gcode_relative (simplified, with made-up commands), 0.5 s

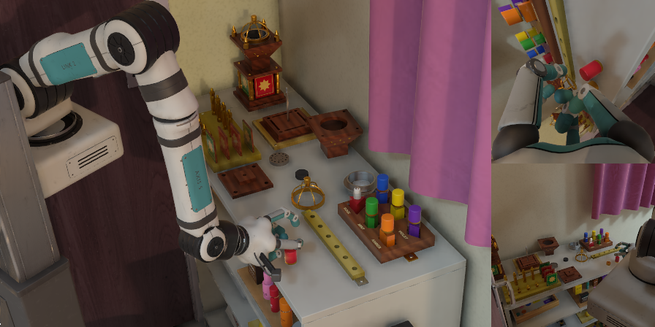R 328 -400 61, 85 -6 -53, -9 96 -26, 33, tips 0 -28 146, -22 7 87, -9 -14 111, -17 23 147, -39 -13 146. Base. Camera -594 -1286 1115, 57 61 -55, 69 -72 -8

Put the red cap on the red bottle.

G91 G1 X-0.2 Y-0.4 Z-15.2 A0.0 B0.0 C0.0 S35.1
